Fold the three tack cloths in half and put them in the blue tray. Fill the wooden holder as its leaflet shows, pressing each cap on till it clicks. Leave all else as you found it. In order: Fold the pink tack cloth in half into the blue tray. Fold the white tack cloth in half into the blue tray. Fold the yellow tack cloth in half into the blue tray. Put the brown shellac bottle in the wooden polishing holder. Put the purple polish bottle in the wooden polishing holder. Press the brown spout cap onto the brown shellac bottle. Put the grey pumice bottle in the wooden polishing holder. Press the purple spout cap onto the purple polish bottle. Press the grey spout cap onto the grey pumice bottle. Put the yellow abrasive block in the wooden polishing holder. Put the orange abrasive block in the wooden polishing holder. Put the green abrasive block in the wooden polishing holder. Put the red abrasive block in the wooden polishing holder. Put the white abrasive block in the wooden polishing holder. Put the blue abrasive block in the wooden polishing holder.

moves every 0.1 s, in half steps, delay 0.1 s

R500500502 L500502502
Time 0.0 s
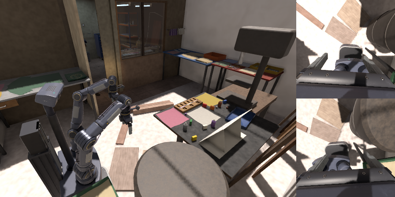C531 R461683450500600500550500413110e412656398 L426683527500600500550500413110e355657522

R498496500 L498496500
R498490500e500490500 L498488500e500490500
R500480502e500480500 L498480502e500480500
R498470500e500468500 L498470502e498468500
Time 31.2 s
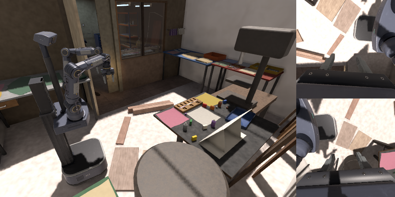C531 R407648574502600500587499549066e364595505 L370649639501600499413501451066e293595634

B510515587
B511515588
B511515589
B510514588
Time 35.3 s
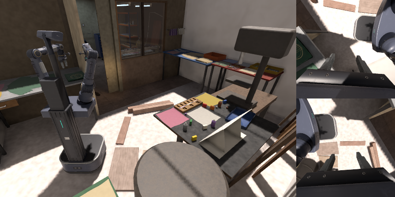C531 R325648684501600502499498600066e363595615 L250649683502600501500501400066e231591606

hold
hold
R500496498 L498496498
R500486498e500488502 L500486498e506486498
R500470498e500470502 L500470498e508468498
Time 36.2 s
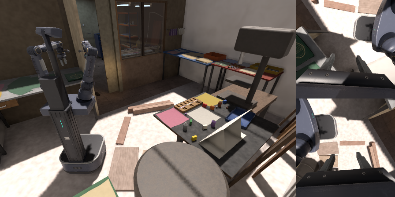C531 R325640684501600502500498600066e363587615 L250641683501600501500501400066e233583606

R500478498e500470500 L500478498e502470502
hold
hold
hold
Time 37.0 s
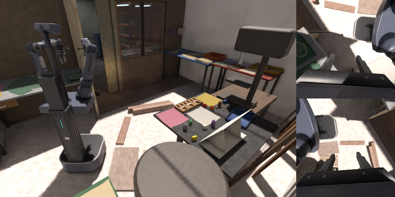C531 R325634684501600502499498600066e363581615 L252636684502600501500501400066e234577607

L570498506500500502500
L570500504
L570500504
L568500506
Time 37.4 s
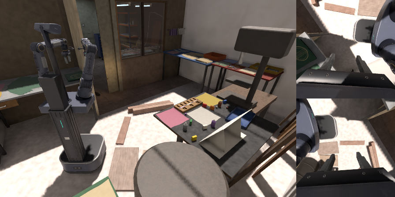C531 R325634684501600502499498600066e363581615 L266636685500600501500501400066e243577610

L568498506500500500500e555506517
L564498506e551508517
L540500502500500500500
L514500499
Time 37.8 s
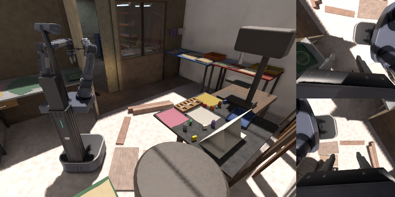C531 R325635684501600502499498600066e363581615 L279636687500600500500500400066e252579613

hold
hold
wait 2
L498498498
hold
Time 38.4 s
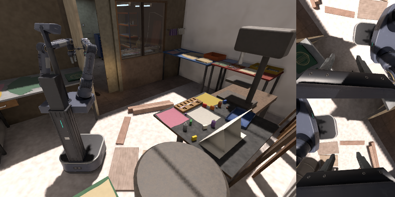C531 R325634684501600502499498600066e363581615 L279636687500600500500500400066e252579613

L496498496
hold
L498498498
hold
L501498484
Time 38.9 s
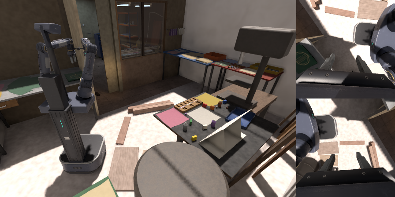C531 R325634684501600502499498600066e363581615 L278636687500600500500500400066e252579613

L500498460
L499498444
L498498438
L498500438
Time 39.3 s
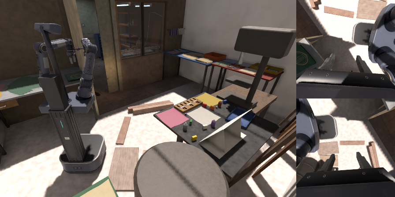C531 R325634684501600502499498600066e363581615 L279635679500600500500500400066e245577606

L498500438
L499498452
L500498474
hold
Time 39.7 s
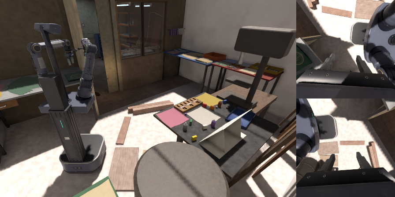C531 R325634684501600502499498600066e363581615 L279635668500600501500501400066e238576601

hold
hold
B502500500
B507499500
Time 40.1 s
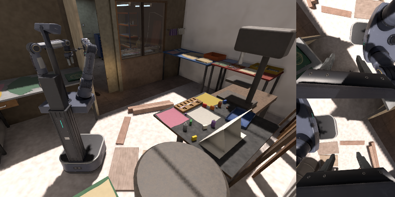C531 R325635684501600502499498600066e363581615 L279636668500600500500500400066e238576601

B515497499
B523495498
B531493497
B538492496
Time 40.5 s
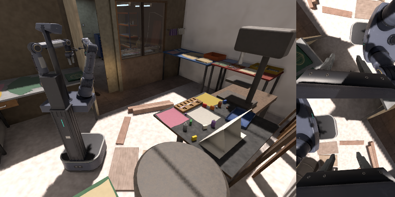C531 R327634691501600502500498600066e365581624 L280635675500600500500500400066e240576610

B546491495
B551490495
B556488495
B561487494
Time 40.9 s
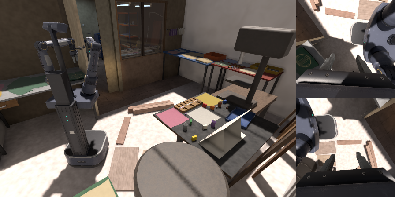C531 R332634710501600502501498600066e369581644 L285636695500600500499500400066e244577631

B566486493
B569486493
B571486493
B571485493
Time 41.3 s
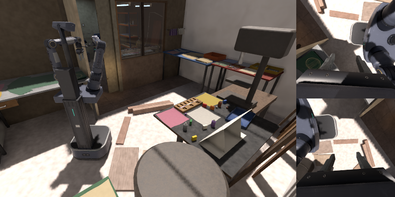C531 R340635738501600502503498600066e376581671 L293636723500600500497500400066e251576661

B572485493
B573485493
B572485493
B567486493
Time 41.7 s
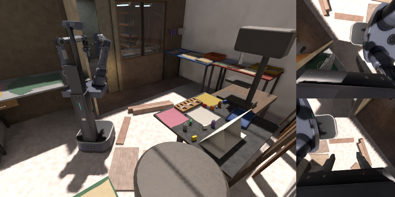C531 R350635767501600501505498600066e384581699 L303636753500600500494500400066e259576692

B566486494
B561487494
B555489495
B549490495
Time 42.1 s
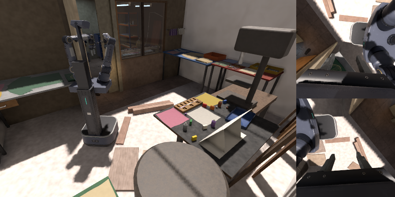C531 R358635790501600501507499600066e390581718 L310636777500600500493500400066e265576713

B544491496
B538492496
B531494497
B523495498
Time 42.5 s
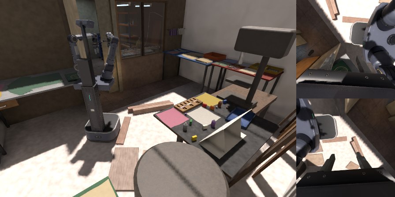C531 R364634808501600501508498600066e396581735 L317636795500600500492500400066e270576732

B515497499
hold
hold
hold
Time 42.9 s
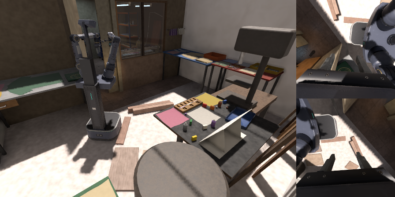C531 R367634814501600501509499600066e398581741 L319636802500600500491500400066e272576739

hold
hold
hold
hold
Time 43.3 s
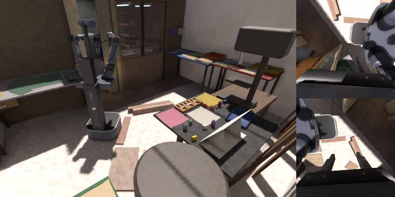C531 R366635814501600501509498600066e398581742 L319636802500600500491500400066e272576739

hold
B503500500
B513499501
B528498502
B542497502
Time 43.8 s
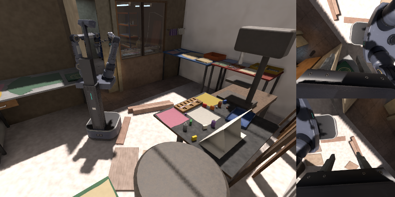C531 R366634815501600502508498600066e398581744 L319635803500600500491501400066e272576740

B552497502
B559497503
B561497504
B555497503
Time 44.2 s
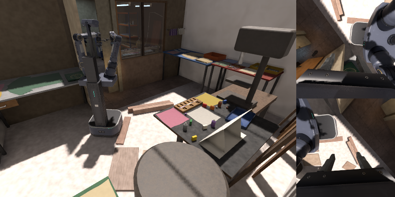C531 R369634836501600502508498600066e401581765 L321635824500600500492500400066e275576761

B547497502
B534497502
B520498501
hold
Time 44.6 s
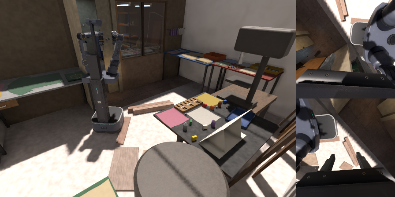C531 R371635858501600501507499600066e404581786 L323636846500600500493500400066e277576781

hold
hold
hold
hold
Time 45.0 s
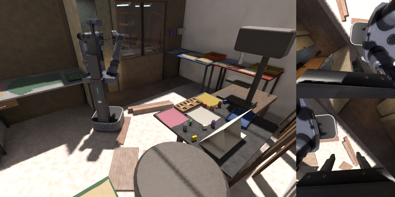C531 R371634857501600502507498600066e404581786 L323635845500600500493500400066e278576781

R500498498
L500498494 B501500500
R498498496
hold
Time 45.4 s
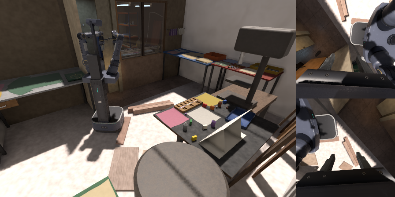C531 R371634858501600502507498600066e404581787 L324636846500600500493500400066e278576782

hold
L498498498
hold
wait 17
B497500500
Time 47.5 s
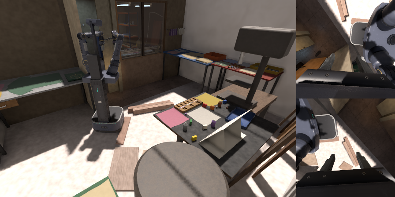C531 R371634858501600502507498600066e404581787 L324635846500600500493500400066e278576782

B488500500
B474500500
B461500499
B450500499
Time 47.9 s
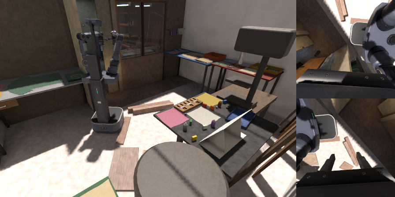C531 R370634850501600501507499600066e403581777 L323635837500600500493500400066e277576772

B441501499
B437501499
B435500499
B436500499
